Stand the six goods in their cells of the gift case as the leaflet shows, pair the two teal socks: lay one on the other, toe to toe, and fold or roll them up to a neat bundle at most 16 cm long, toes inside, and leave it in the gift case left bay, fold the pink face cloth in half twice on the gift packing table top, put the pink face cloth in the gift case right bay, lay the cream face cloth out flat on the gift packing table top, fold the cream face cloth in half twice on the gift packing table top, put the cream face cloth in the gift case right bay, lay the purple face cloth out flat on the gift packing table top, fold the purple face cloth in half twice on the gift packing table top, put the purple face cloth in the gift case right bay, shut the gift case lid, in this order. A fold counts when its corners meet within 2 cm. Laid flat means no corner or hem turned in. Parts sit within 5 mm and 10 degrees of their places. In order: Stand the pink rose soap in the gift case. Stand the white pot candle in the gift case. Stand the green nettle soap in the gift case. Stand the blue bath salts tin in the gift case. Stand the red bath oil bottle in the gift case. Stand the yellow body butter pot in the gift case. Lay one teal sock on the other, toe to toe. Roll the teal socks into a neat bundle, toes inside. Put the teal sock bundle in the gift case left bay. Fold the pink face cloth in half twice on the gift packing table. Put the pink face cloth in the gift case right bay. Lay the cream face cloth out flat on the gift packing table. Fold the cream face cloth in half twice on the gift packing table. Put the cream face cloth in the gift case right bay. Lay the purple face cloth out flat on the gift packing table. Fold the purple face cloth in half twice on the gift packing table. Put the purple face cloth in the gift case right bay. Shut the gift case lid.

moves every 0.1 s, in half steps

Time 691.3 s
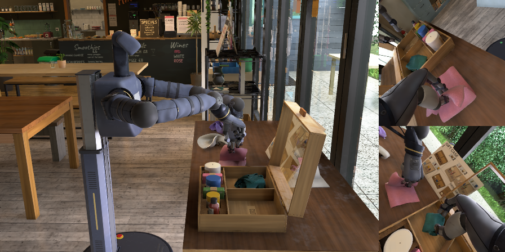C517 R544633625500600500589500546027t515526624i523568625m506567625r490540566l478540559e461584562 L548663679504598521519479596005t515469626i523448626m507449625r490457556l478458551e506609755

L498504489504500499500
L498506483506502499500
L497510477509502498500
L498514471511502496500
L497514467511502496500
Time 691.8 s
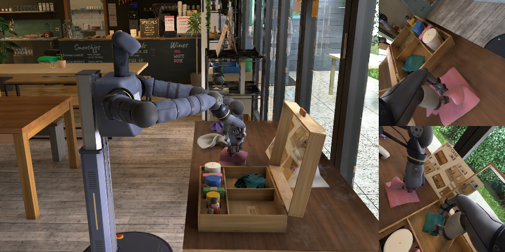C517 R544633625500600500589500546027t515526624i523568625m506567625r490540566l478540559e461584562 L548666673506596528520471594005t515469626i523449626m507449625r490457556l478458551e507609747

L497516467511502496500
L496518471513502497500
L497518475513502497500
L499520477513502497500
L498518481511502498500
